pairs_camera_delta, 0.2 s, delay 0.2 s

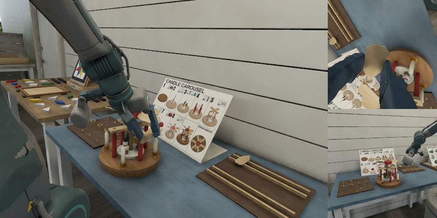R -64 75 586, 28 72 63, -96 22 17, 34. Base. Camera 442, 7 -95 -31

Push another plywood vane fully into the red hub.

position x=-71 y=-26 z=+29 rotation rx=+0.6 ry=-5.8 rz=-5.0 grip=-8 | base forward=+0 left=+0 turn_left=+0.0
